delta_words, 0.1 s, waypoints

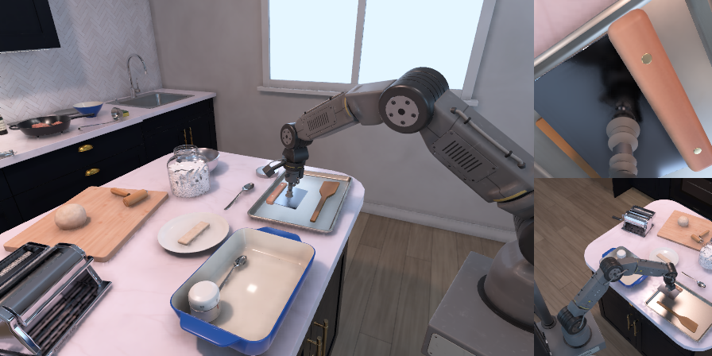R 59 474 865, -10 99 4, -75 -10 65, 0. Base. Camera 542, -1 43 90, 100 2 0

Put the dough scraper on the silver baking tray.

R right 15 down 7 away 47 cw 1 B500500500
